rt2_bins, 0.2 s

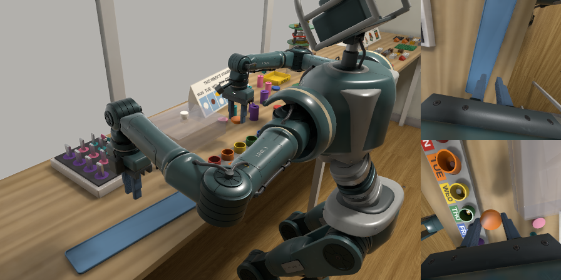R 413 -39 111, 0 -1 -100, 100 -1 0, 44. L 299 521 153, 1 0 -100, -100 2 -1, 21. Base. Camera -292 900 685, 58 -65 -50, -74 -67 0

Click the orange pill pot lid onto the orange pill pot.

0 111 162 128 128 128 128 176 128 128 128 128 128 128 206 128 128 128
